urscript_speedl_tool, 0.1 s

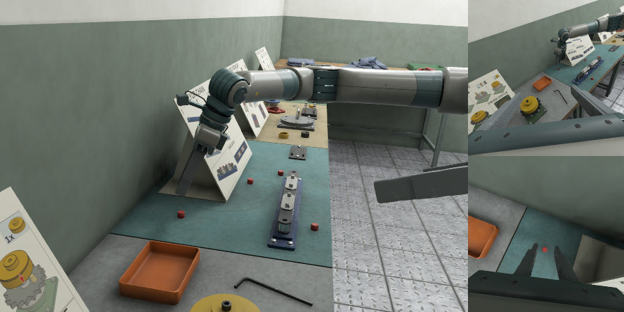R -100 405 942, -38 93 -1, -3 0 100, 42. L 224 183 470, -67 44 60, 71 12 70, 128. Base. Camera 488, 2 32 95, 100 -6 0

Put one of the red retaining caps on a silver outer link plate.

speedl(in_tool([-0.004, 0.002, 0.015, 0.00, -0.01, 0.02]), a=5) # right
rq_move(171) # right
speedl(in_tool([0.000, 0.000, 0.000, 0.00, 0.00, 0.00]), a=5) # left
rq_move(0) # left
set_base([0.000, 0.000, 0.00])
